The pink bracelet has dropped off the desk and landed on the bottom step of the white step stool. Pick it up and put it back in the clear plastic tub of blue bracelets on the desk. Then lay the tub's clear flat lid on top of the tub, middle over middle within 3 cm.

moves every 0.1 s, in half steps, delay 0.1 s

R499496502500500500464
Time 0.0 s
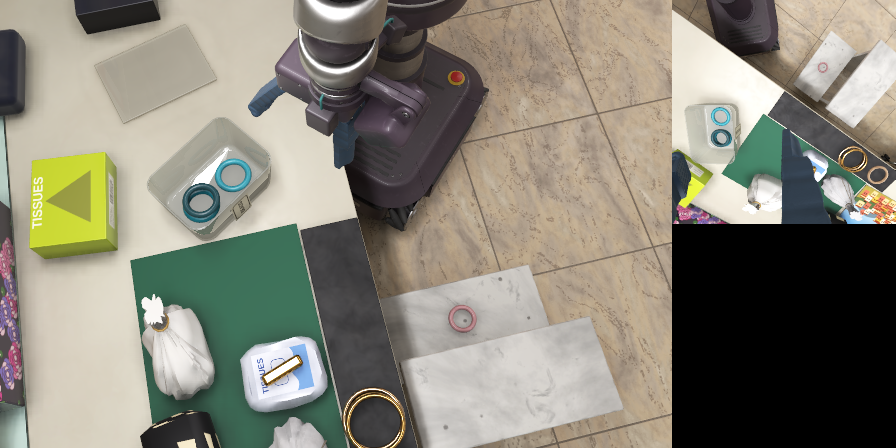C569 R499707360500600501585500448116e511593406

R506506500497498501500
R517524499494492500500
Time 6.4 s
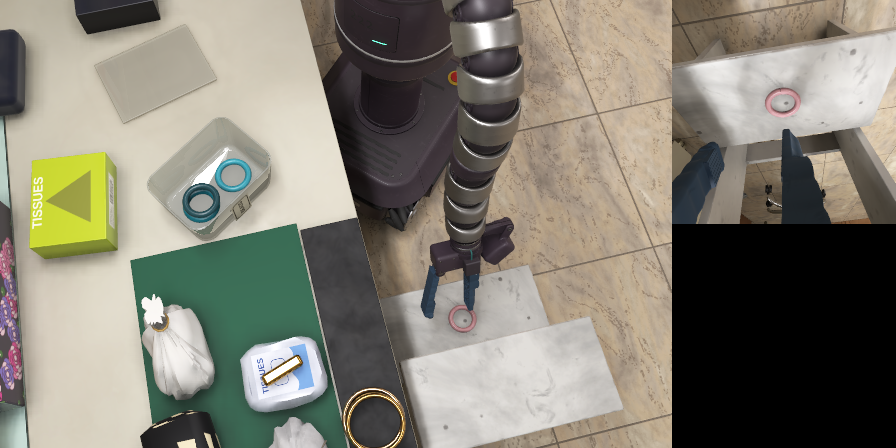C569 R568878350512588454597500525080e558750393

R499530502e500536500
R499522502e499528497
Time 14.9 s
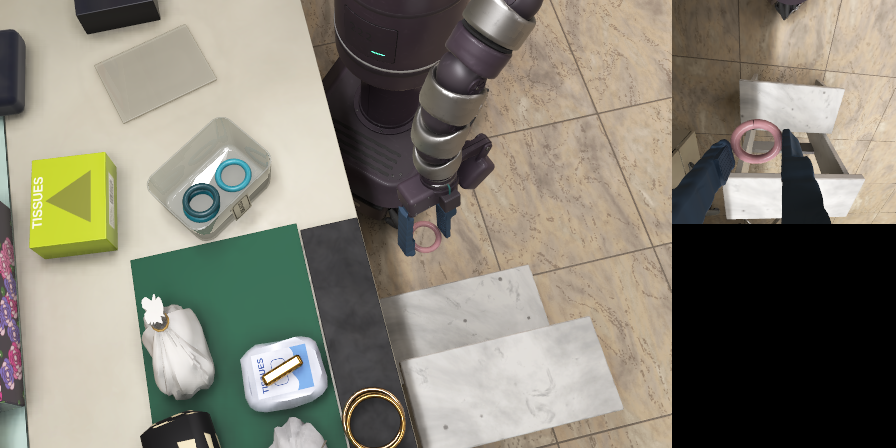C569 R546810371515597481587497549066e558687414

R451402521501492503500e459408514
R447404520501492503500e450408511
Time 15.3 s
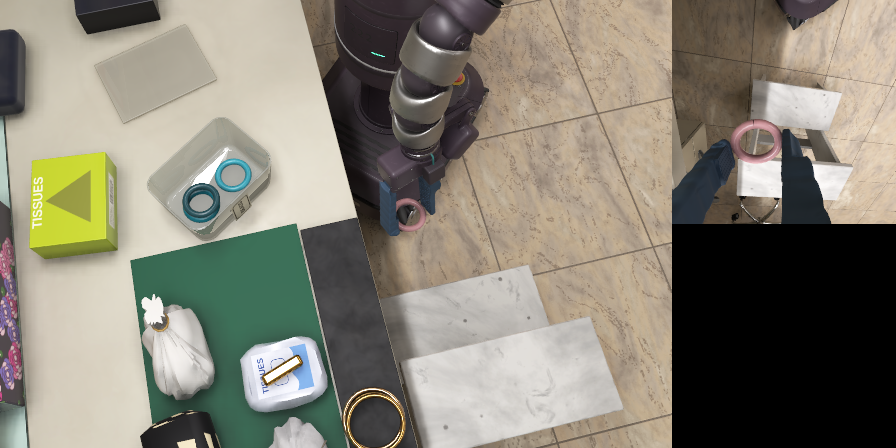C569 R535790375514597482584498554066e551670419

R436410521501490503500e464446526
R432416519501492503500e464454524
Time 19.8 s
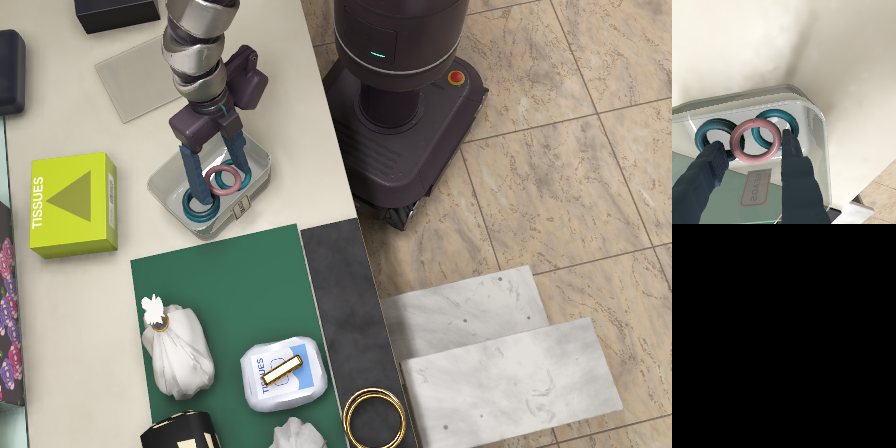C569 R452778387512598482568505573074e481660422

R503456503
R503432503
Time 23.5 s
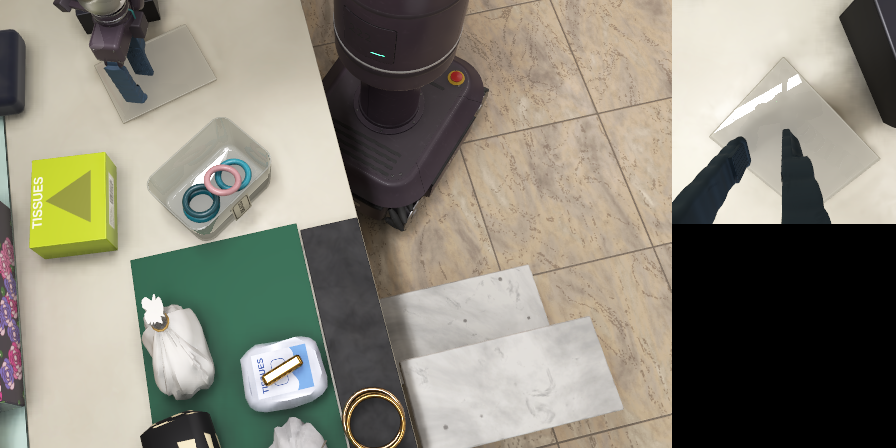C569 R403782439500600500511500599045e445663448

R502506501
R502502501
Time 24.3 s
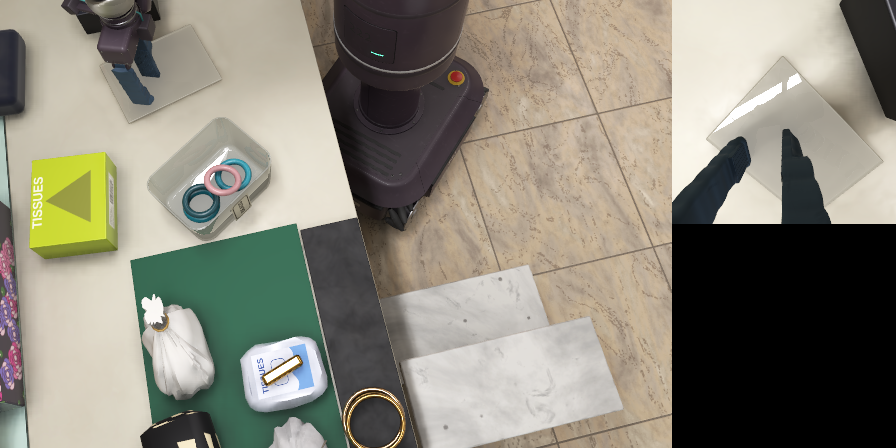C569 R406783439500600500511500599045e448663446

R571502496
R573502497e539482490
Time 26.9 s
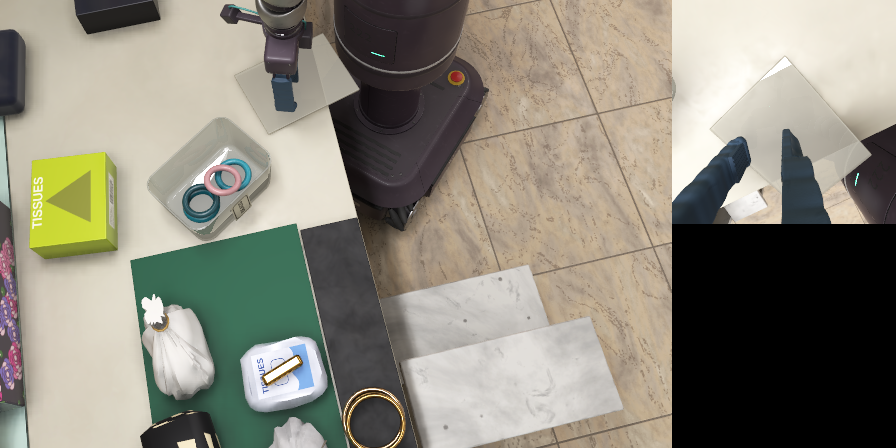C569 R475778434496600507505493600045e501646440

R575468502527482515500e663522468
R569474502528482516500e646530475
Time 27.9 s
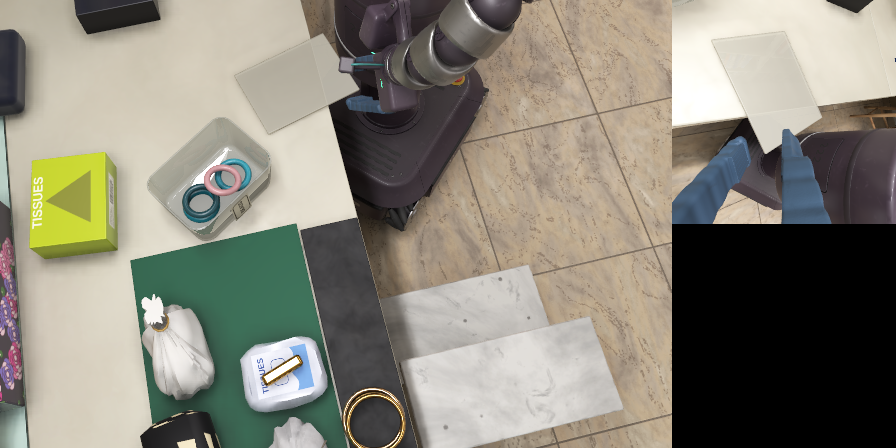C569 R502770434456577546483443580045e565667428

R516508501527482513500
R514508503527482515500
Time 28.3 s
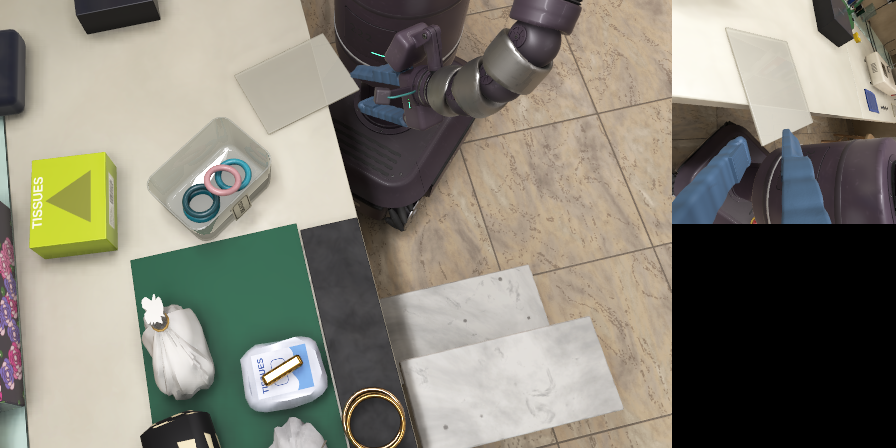C569 R506772434440560553480425563045e576682425

R508510501527484513500
R508508501528482516500e519554456
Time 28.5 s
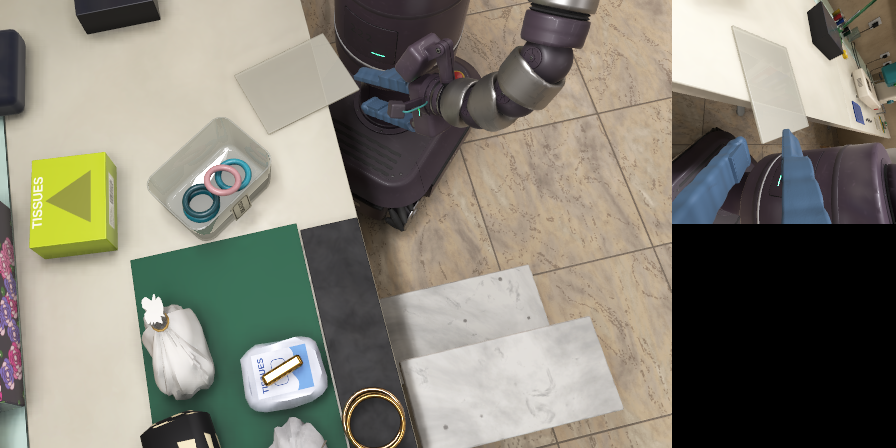C569 R507773434433552554480418554045e578686421

R507508498527482515500e521560475
R504510501527482515500e522564480
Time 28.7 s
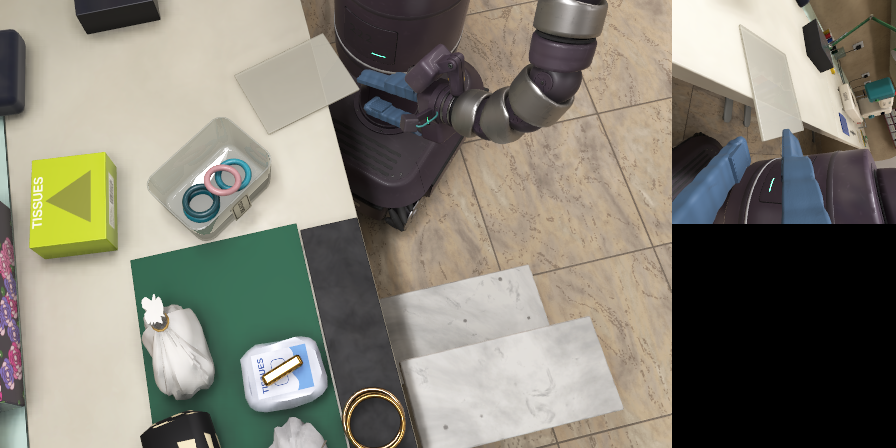C569 R508774433426540554483411543045e580692417

R499510504527482515500e520568484
R495512503527482515500e517570487
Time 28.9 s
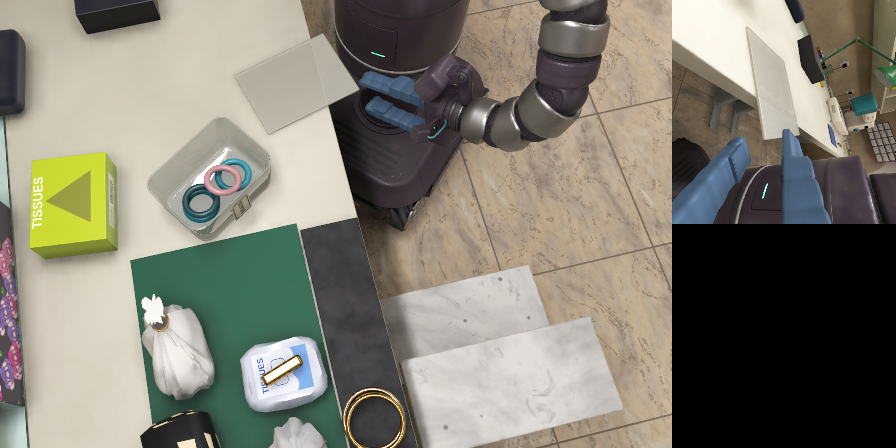C569 R509776433420530553486406532045e583699414

R491510503527482515500e516570489
R488510504527482515500e516572495
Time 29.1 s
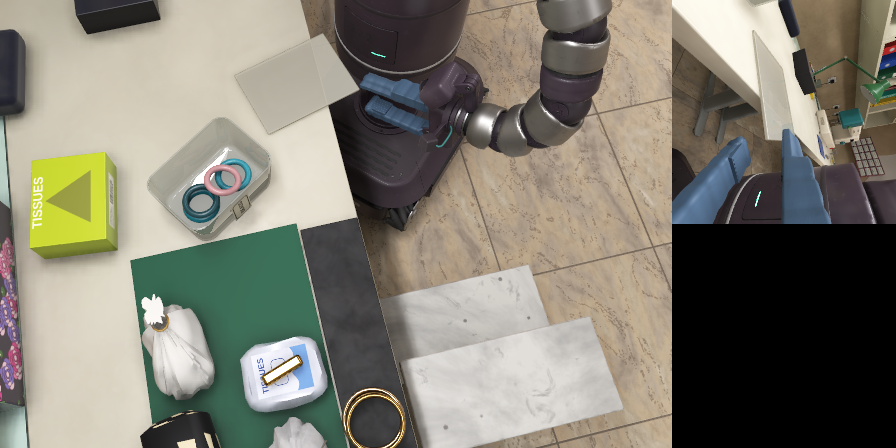C569 R508777433415520549489403521045e585707413

R489510502521484513500
R491508503518488510500
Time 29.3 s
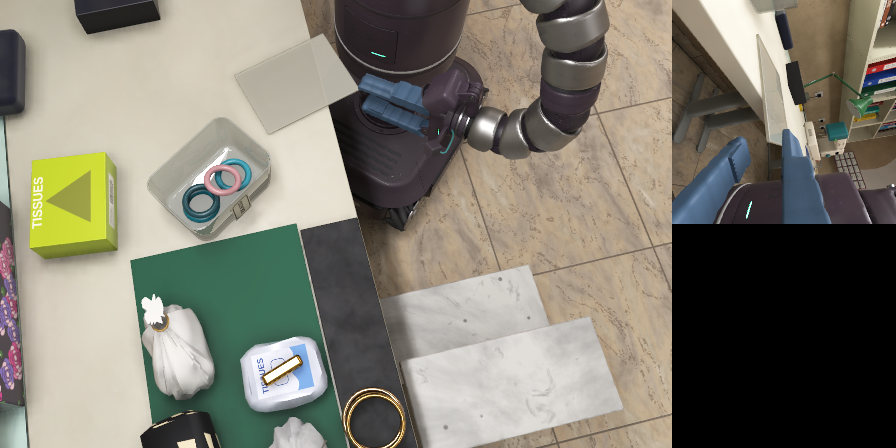C569 R507779433411510545494401510045e586716412

R494504504513492506500
R497500503
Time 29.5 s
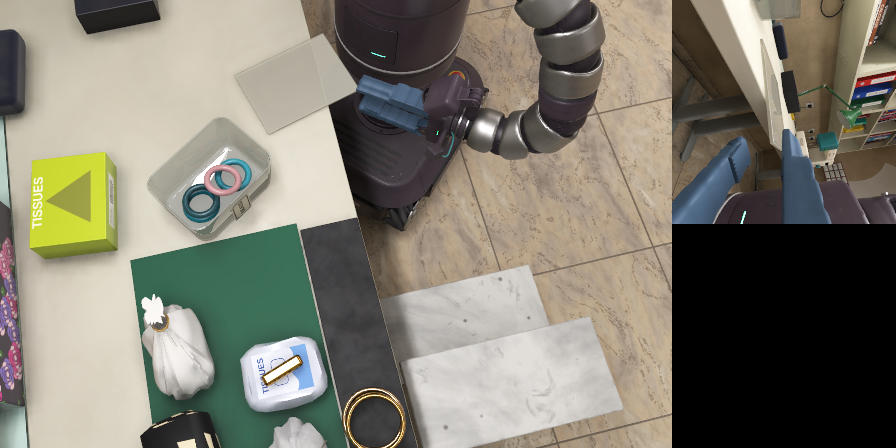C569 R506780433409502541499400503045e587722413

hold
hold
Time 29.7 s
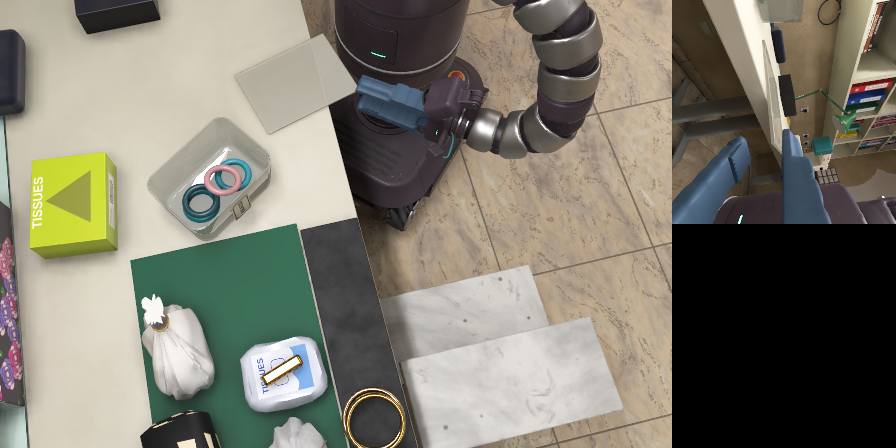C569 R506780434408500539500400500045e587724413

hold
hold
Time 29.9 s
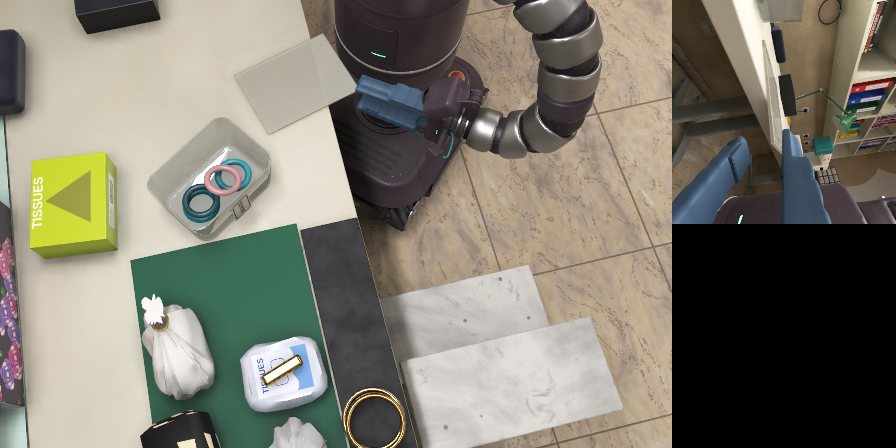C569 R506780434408500539500400500045e587724413

hold
R497498503
hold
R497498503
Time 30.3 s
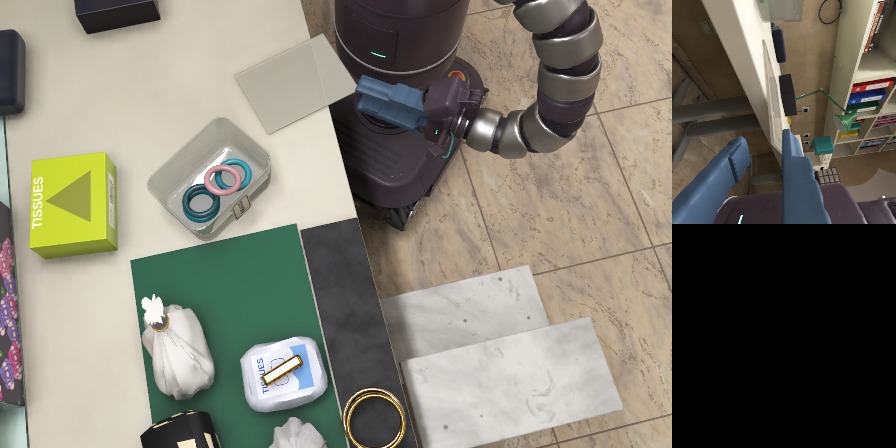C569 R505780434408501539499400500045e587724413

hold
hold
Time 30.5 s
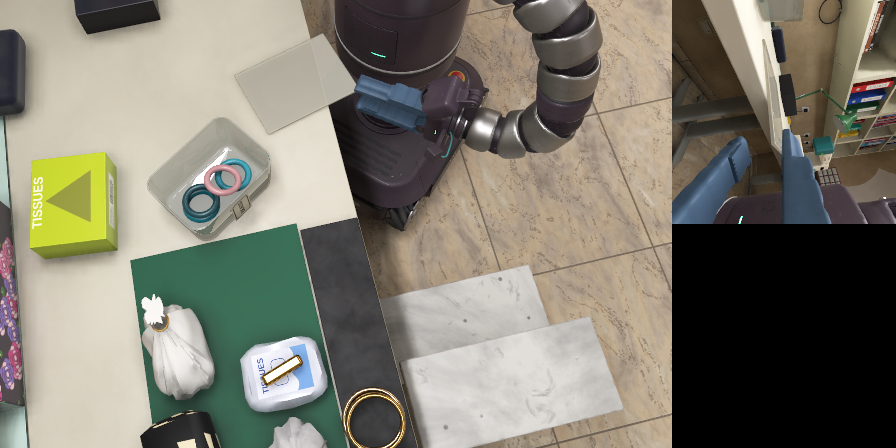C569 R505780434408500539500400500045e587724413

R489500507500500500477
R477502511
R473502512
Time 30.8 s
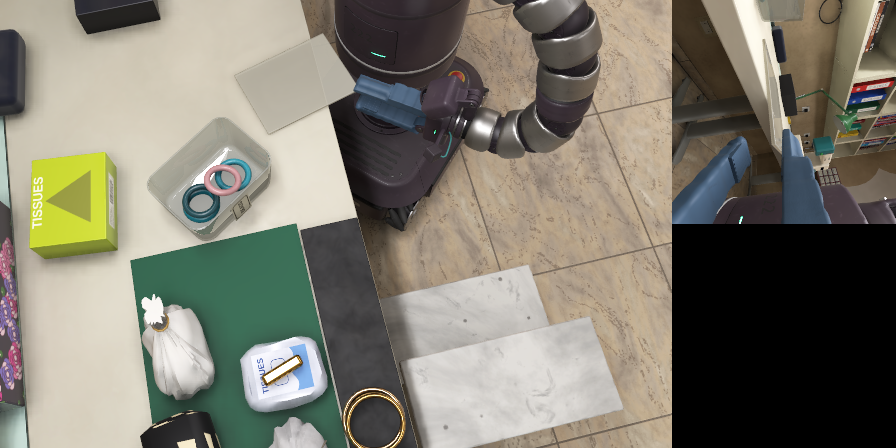C569 R504781434408500539500400500045e587724413

R475504513
R479506512
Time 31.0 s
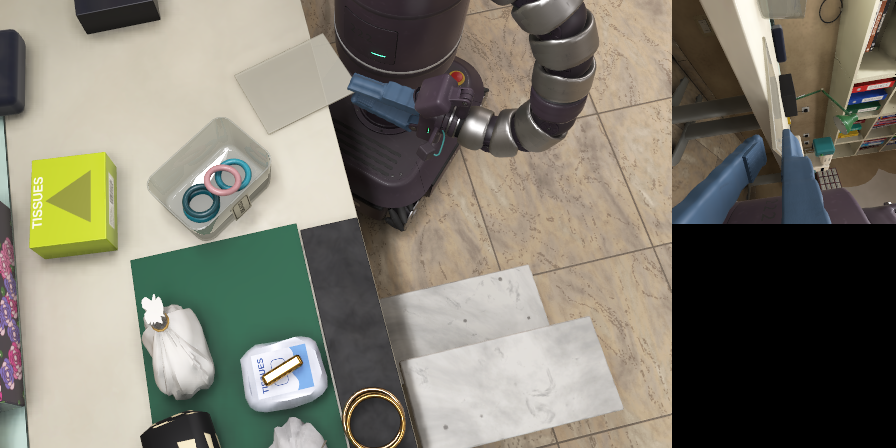C569 R501781435408500539500400500022e586725413

R485504508
R492500506
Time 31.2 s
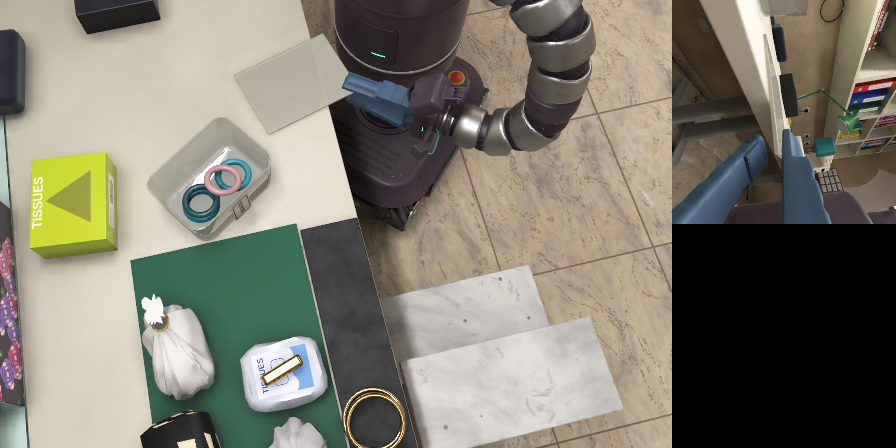C569 R499782437408500539500400500022e585726413

R499498504
hold
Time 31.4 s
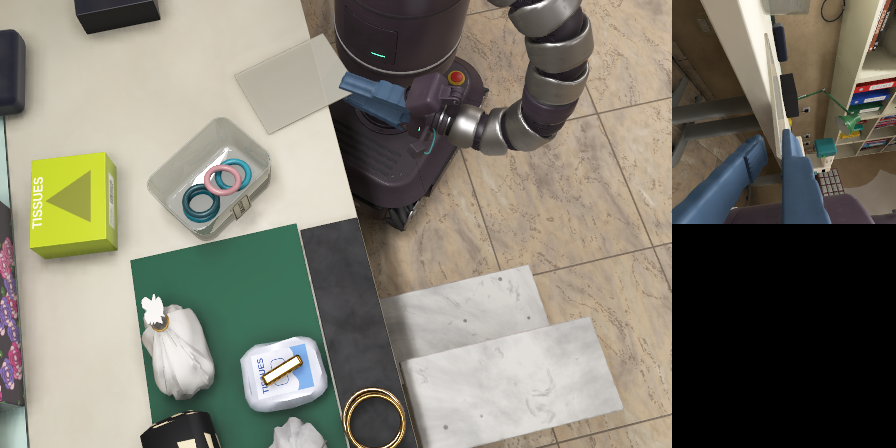C569 R498782437408500539500400500022e584726413

R499498502500500500478
R499498502
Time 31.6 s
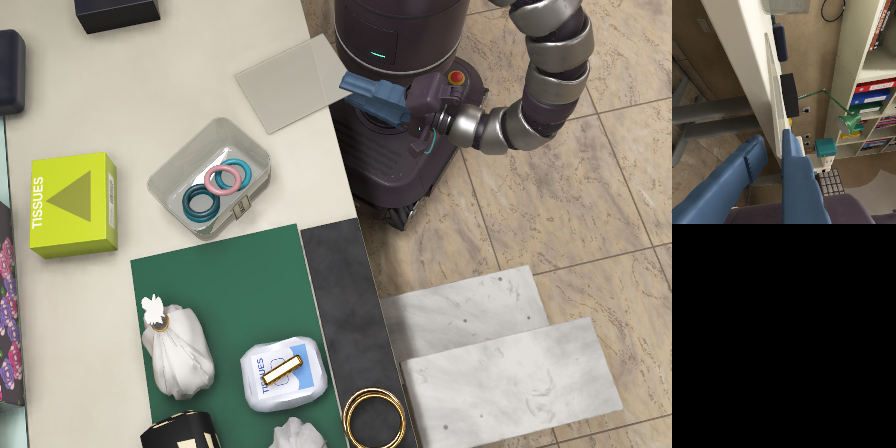C569 R498782437408500539500400500022e585726413

hold
hold
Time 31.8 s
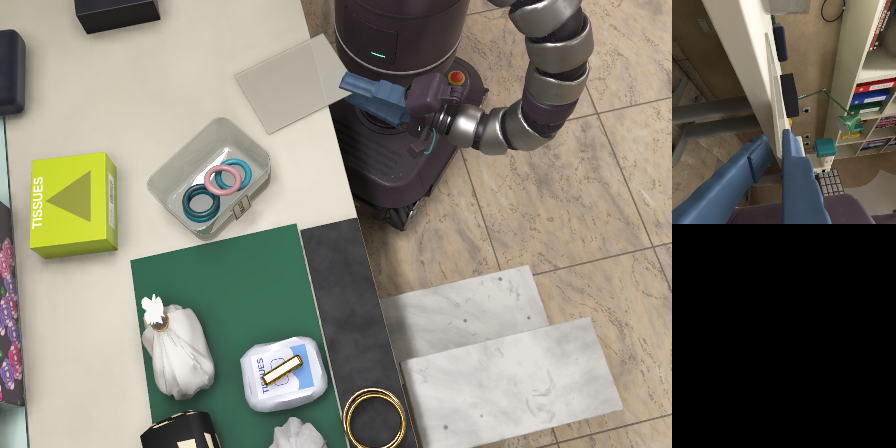C569 R498783437408500539500400500009e584727413

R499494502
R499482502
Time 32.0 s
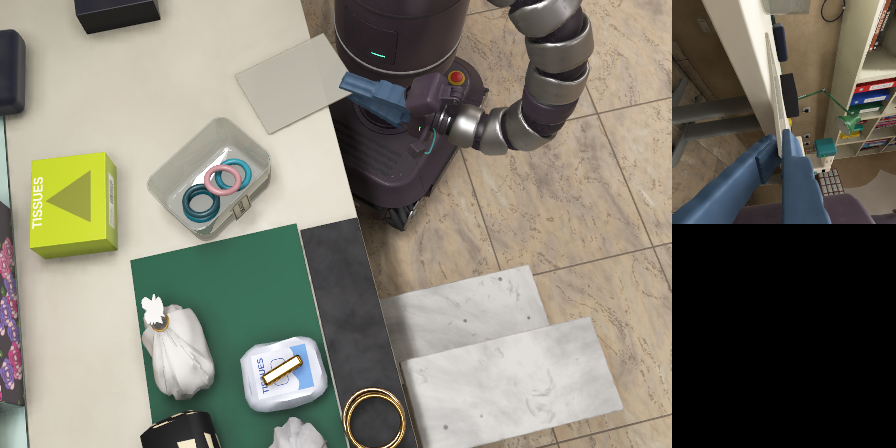C569 R498783437408500539500400500005e585727413

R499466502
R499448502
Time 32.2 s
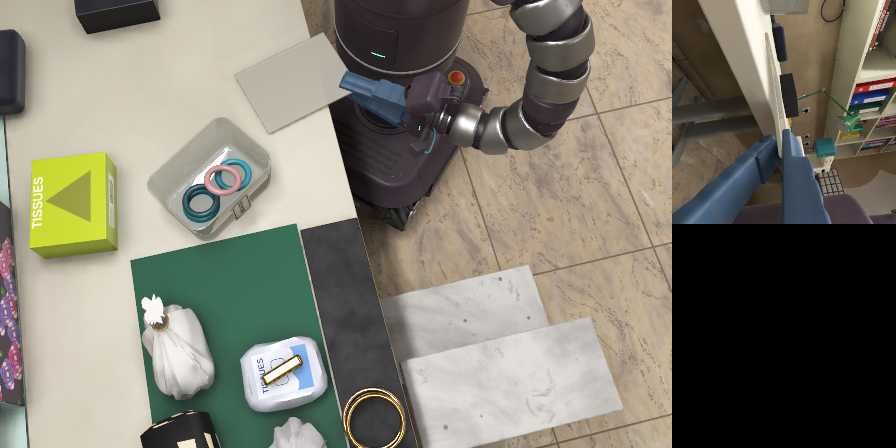C569 R498781437408500539500400500005e585725414

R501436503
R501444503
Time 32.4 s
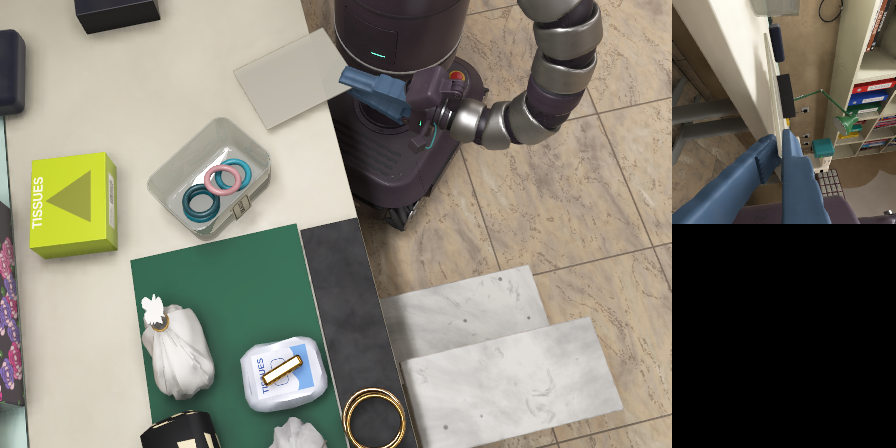C569 R498776437408501539499400500007e587720416

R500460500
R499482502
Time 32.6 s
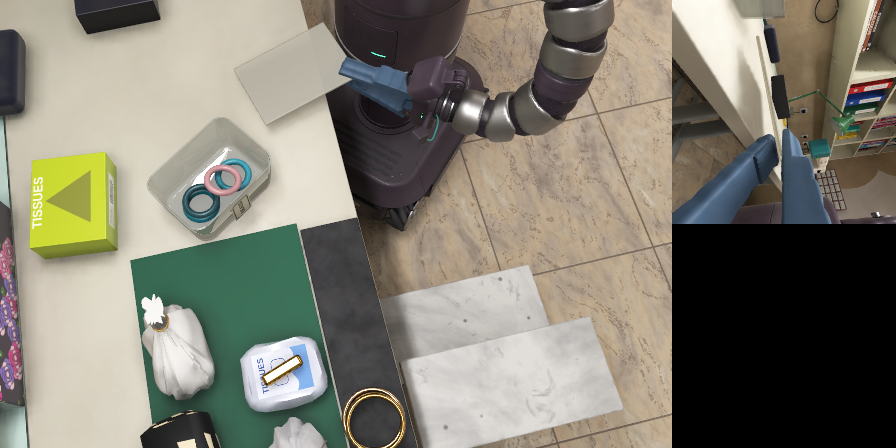C569 R498769437408501539499400500008e589715419

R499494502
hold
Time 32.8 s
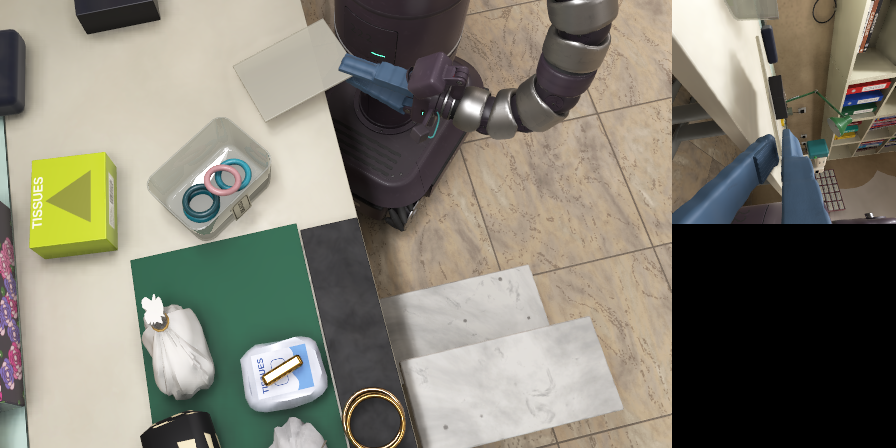C569 R498767437408501539499400500008e590713420

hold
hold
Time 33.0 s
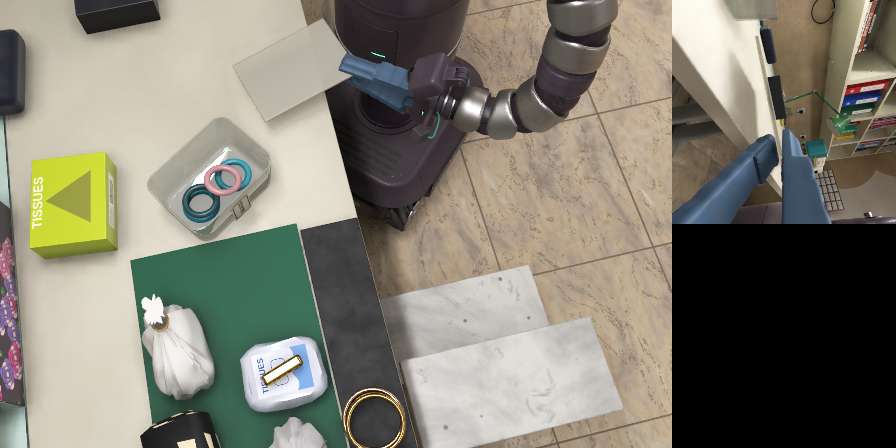C569 R498767437408500539500400500008e590714419

hold
hold
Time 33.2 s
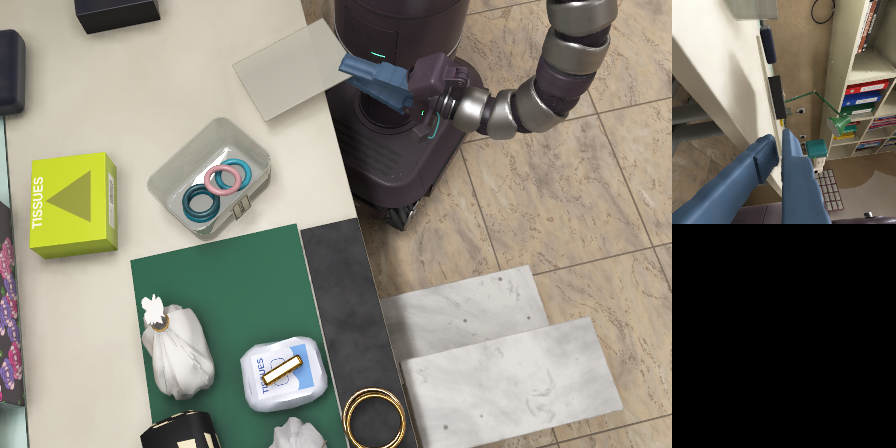C569 R498767437408500539500400500006e590714419

R498486489499498502500
R493474472499494502500
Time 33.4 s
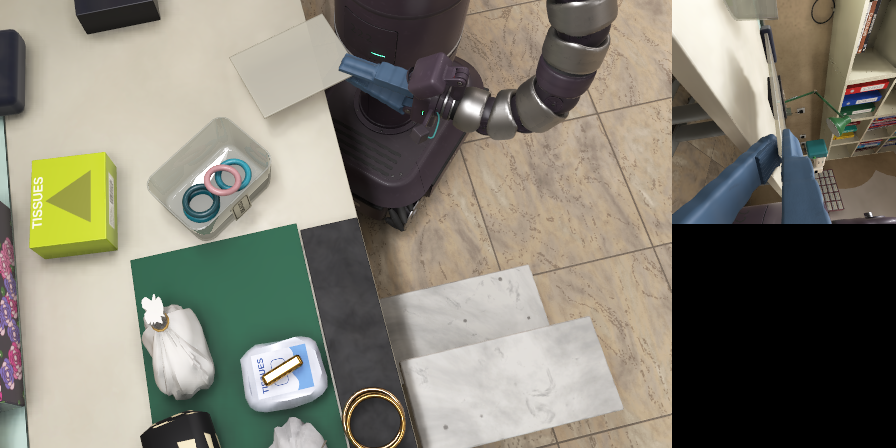C569 R498767437408500539500400500005e590714419

R486460453500492500500
R483448437500488500500
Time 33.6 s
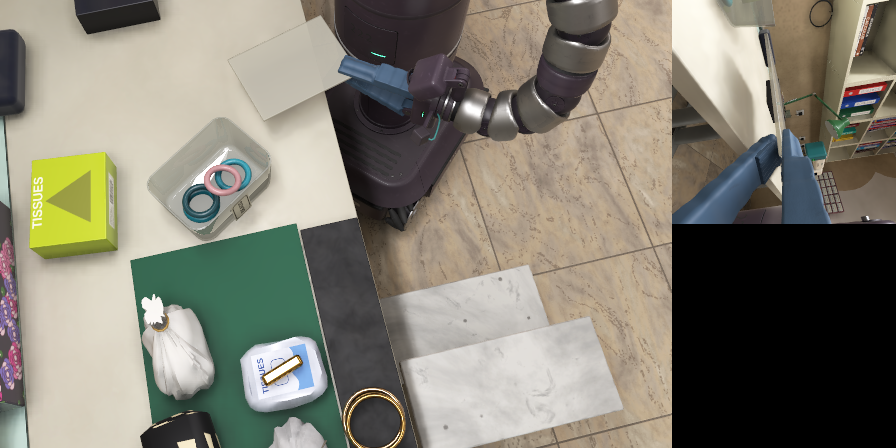C569 R497765434407500538500400500005e589712419

R475450424499486502500
R467460417501484504500
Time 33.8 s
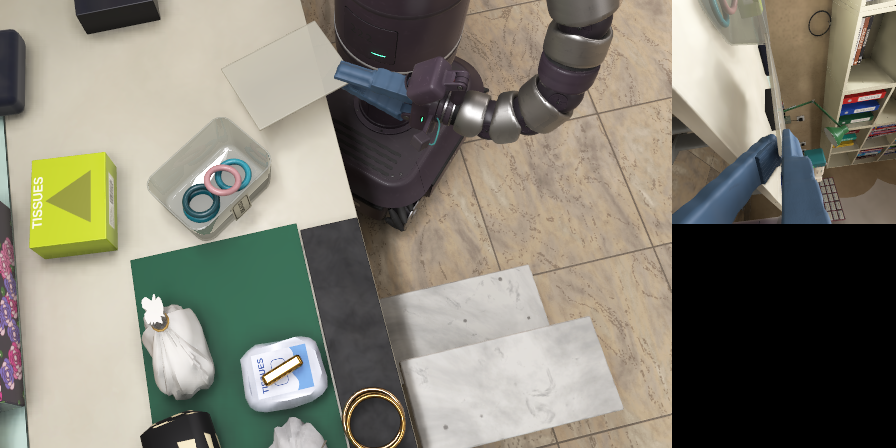C569 R495760427406501535499400500005e588707418

R457478416501482503500
R450492416501482503500
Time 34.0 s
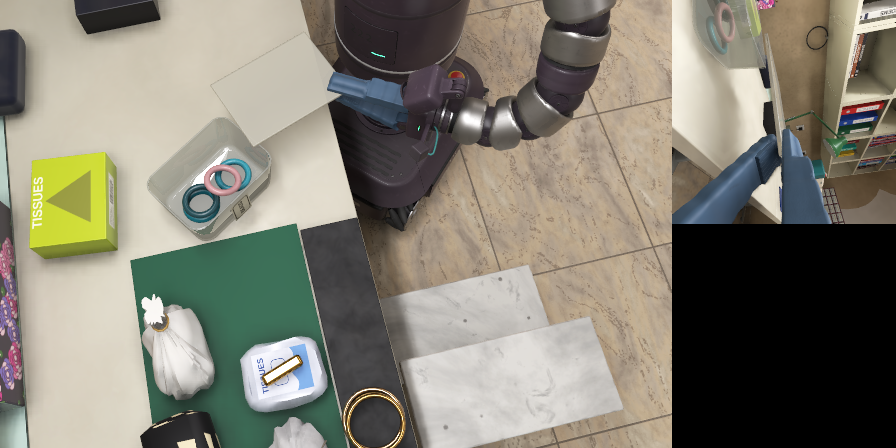C569 R492756418405500530500400500005e585704416

R448498417499482502500
R448502417499480502500
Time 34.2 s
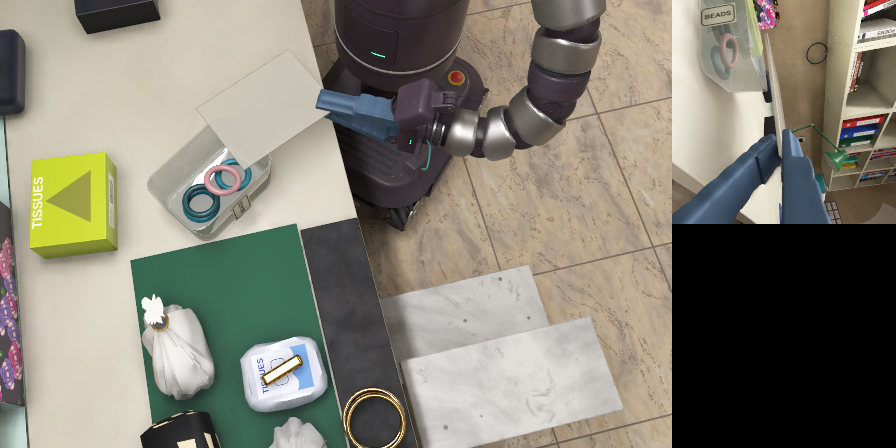C569 R486755408403500524500400500005e580705412

R449502419500480500500
R454504425500482500500
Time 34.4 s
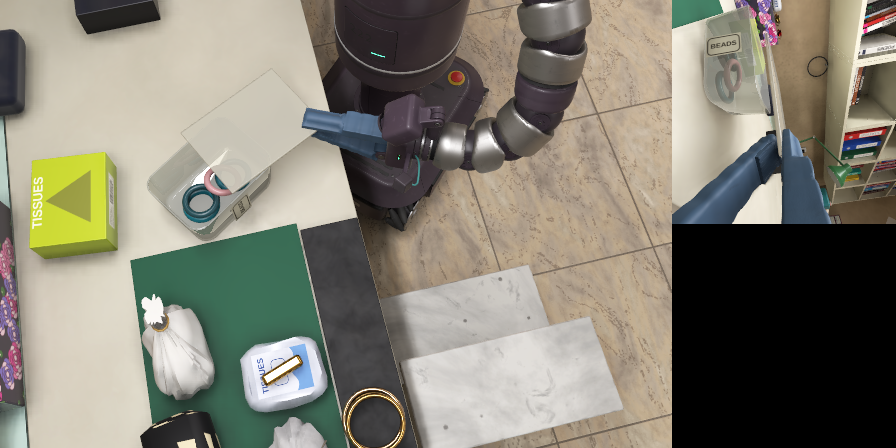C569 R480755399402499519501400500005e575706408

R464502444500486500500
R478500465502488501500
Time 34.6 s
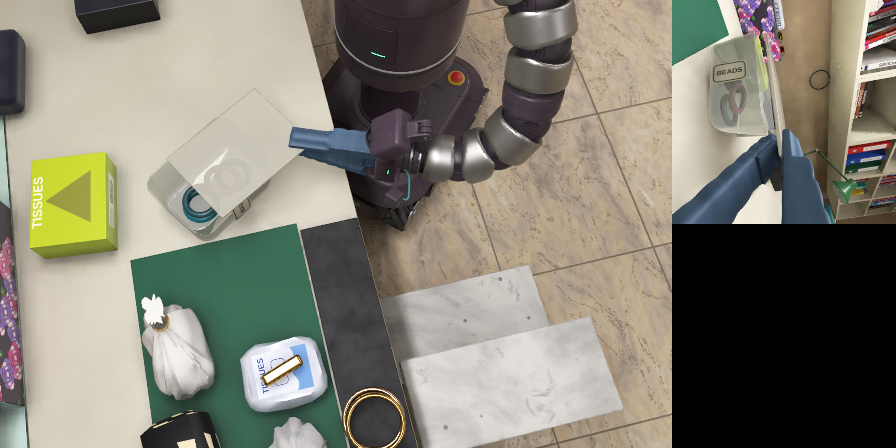C569 R475756390401499513501400501005e570707405

R489500484
hold
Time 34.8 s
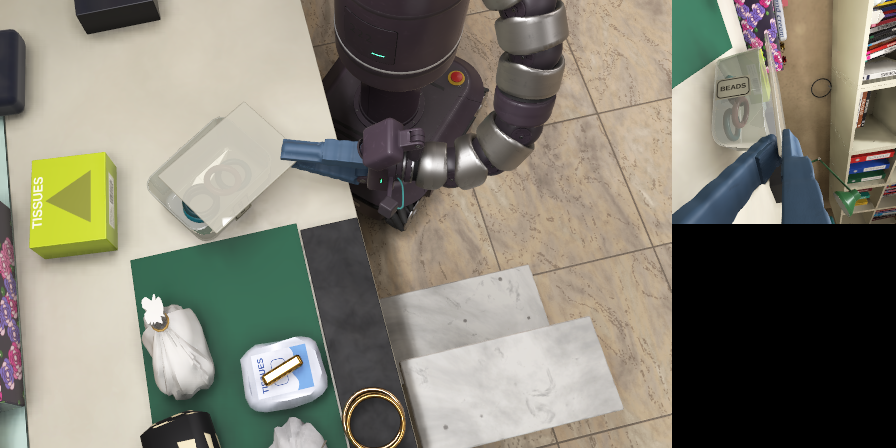C569 R473756386400499509501400500005e568707404

hold
hold
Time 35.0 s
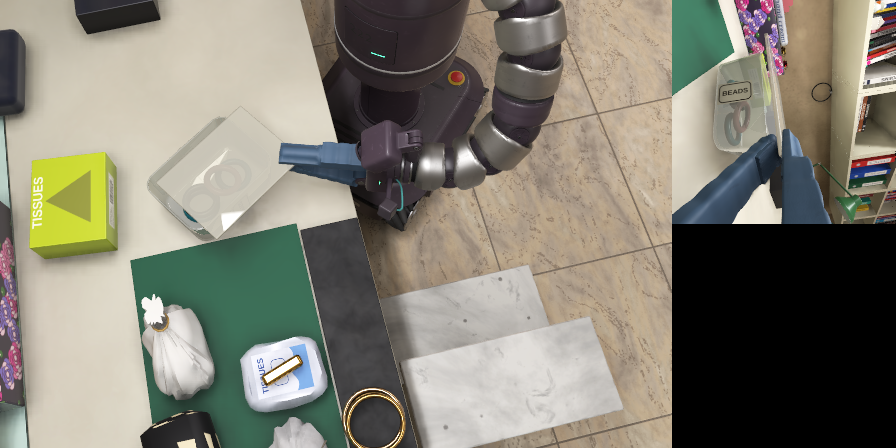C569 R472756385400499508501400500005e568708404

R499496504
hold
R499496504
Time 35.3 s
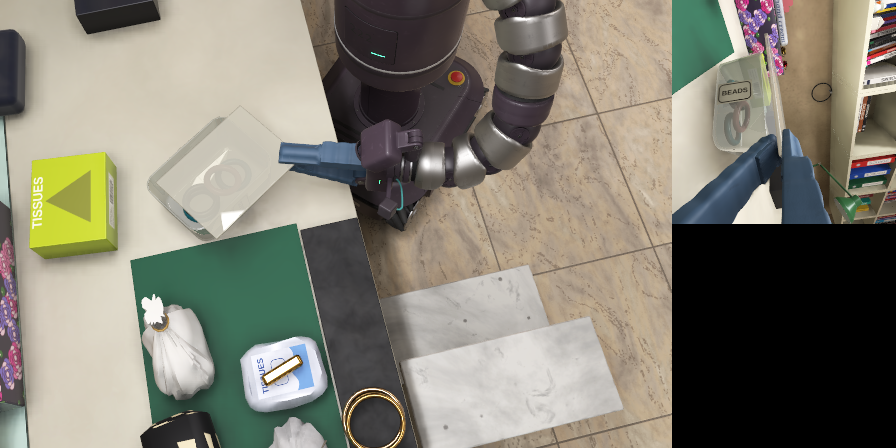C569 R472756385400499508501400500005e568708405

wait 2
R492504506
R482510509
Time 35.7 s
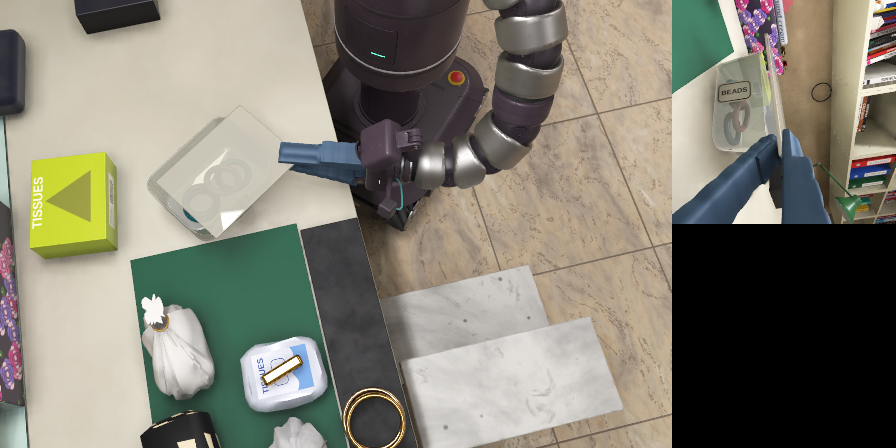C569 R472756385400499508501400500005e568707405

R480512508
R483510507498498499500
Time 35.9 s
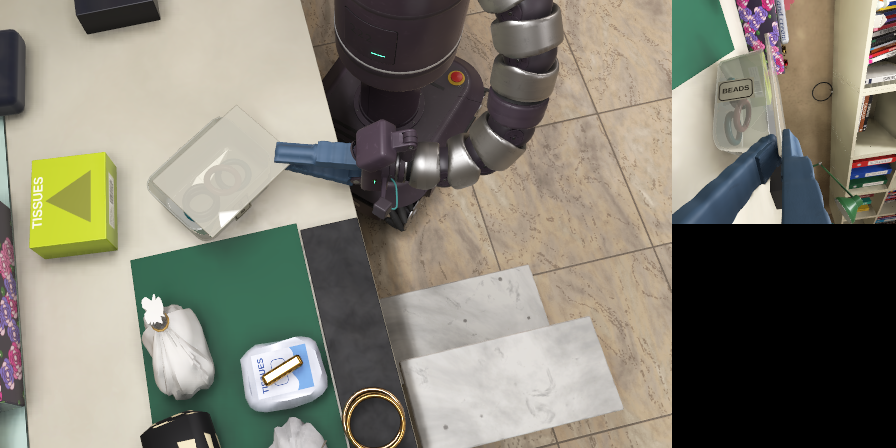C569 R469758386400499508501400499005e567709404

R485508506e494504492
R489506502e493500483
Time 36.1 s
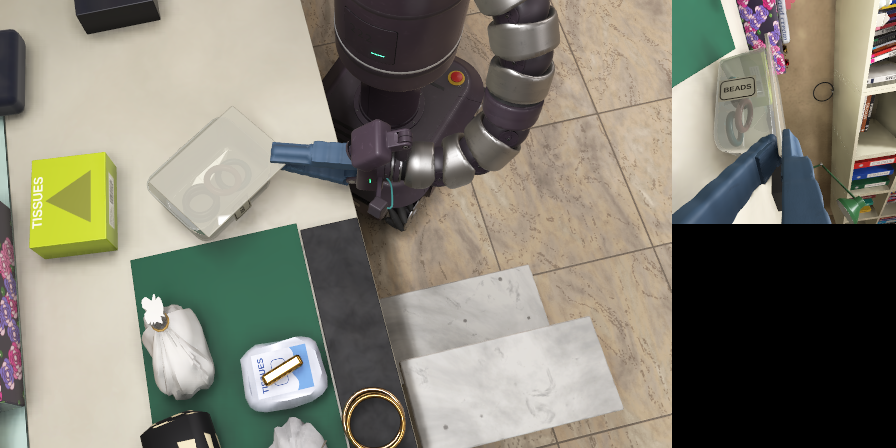C569 R468759387400499508501400500005e566710404

R494502500
R497498501
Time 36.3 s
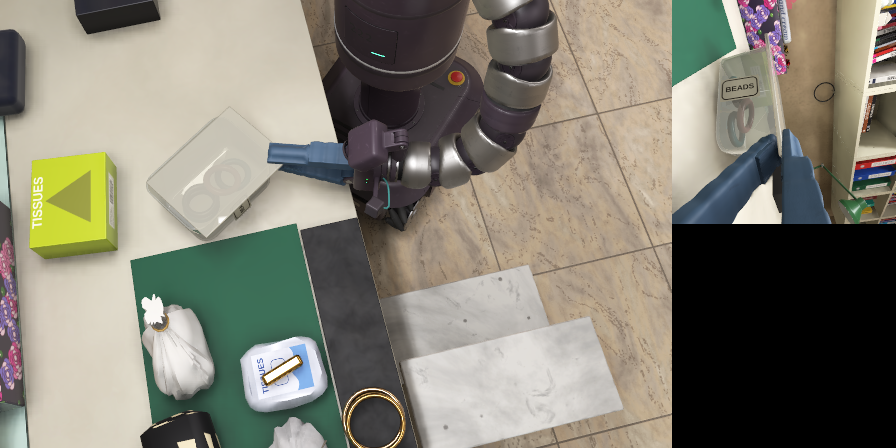C569 R467760387400499508501400500005e565710402

hold
hold
